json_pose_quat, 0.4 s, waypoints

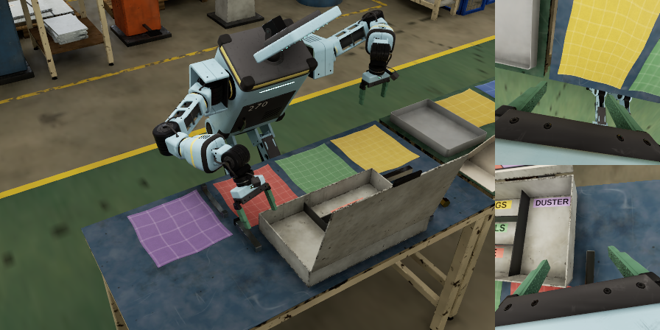R 664 -384 129, 50 14 -86, 23 -97 -3, 110. L 335 379 174, 0 0 -100, 0 -100 0, 110. Base. Camera 1701 -1045 1272, -68 41 -61, 51 86 -1
{"right": {"position": [0.664, -0.384, 0.129], "rotation": [0.044, -0.958, -0.108, -0.263], "gripper": 0.110}, "left": {"position": [0.335, 0.379, 0.174], "rotation": [0.000, -1.000, 0.000, 0.000], "gripper": 0.110}, "base": [0.000, 0.000, 0.000]}

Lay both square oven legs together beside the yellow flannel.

{"right": {"position": [0.635, -0.394, 0.128], "rotation": [0.027, -0.991, -0.041, -0.125]}}
